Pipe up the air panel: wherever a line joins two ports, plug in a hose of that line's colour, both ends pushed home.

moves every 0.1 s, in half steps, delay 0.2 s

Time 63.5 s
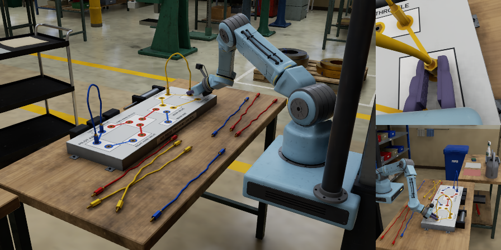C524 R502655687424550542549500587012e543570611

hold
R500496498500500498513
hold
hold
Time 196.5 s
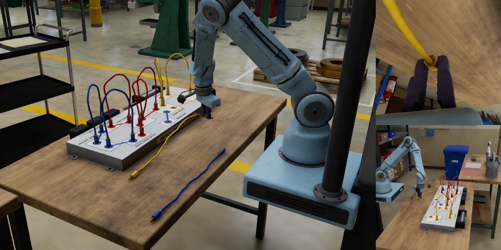C524 R521650606508600504448500586014e526538552

R552482578490526526500
R552484578492526526500e558496578
R552482578492526526500e556502574
R552484578494526526500e558504570
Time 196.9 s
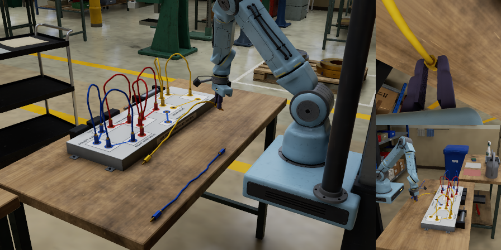C524 R532646623489599496467500594014e539534572

R552484578496526526500
R550484576496524526500
R546482578498524528500
R538482582498526528500
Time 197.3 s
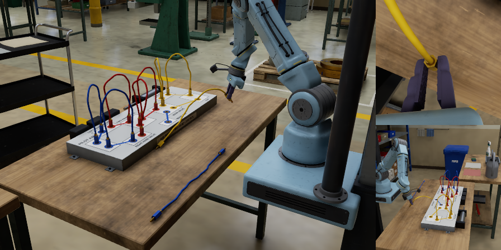C524 R544642640469595496486500599014e552535588

R506484580500526526500
R472486574502526526500
R440492554504526528500
R420496532506526528500
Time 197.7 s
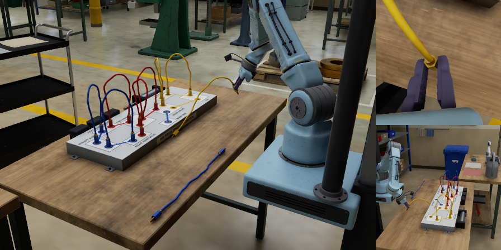C524 R550638658450587502505500600014e564539599

R408500518506526526500
R404504514506528526500
R410510514508526526500
R418516512510526526500e468522504
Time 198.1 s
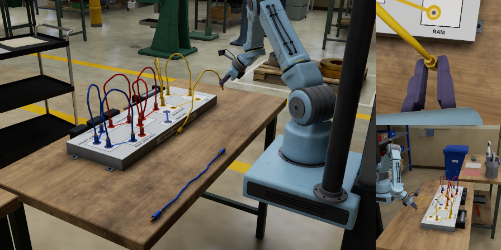C524 R535637667435574516525500597014e564542602

R436524512512526524500e468528508
R452530510512524522500
R468530510506514512500
R478528508502506504500
